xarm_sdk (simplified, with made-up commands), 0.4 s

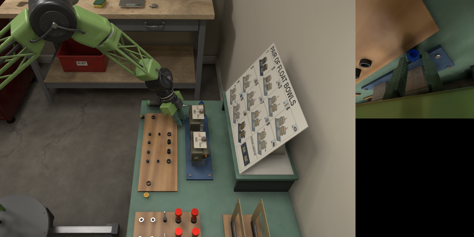R 1004 221 893, 40 -22 -89, 48 88 0, 30. Base. Camera 924 -621 1866, 5 66 -75, 100 -6 1
arm.set_servo_cartesian([1003.8, 220.6, 893.1, 179.9, 27.1, 151.1])
arm.set_gripper_position(244)
base.move(0.0, 0.0, 0.0)

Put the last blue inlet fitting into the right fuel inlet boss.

arm.set_servo_cartesian([1003.5, 220.6, 915.0, 179.9, 27.2, 151.1])
